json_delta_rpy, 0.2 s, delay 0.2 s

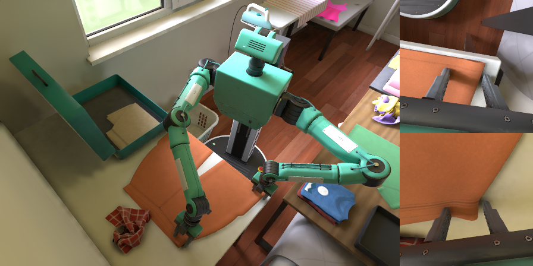R 787 92 778, 44 -7 -90, 18 98 1, 54. L 398 283 774, 0 0 -100, 19 98 0, 54. Base. Camera 1052 288 1896, -56 -31 -77, -54 84 5

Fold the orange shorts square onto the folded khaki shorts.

{"right": {"rotation": {"roll": -0.2, "pitch": -0.1, "yaw": 0.0}, "grip": 0.43}, "left": {"position": {"x": -0.7, "y": 0.6, "z": -0.4}, "rotation": {"roll": 0.3, "pitch": 0.0, "yaw": -0.1}, "grip": 0.43}}
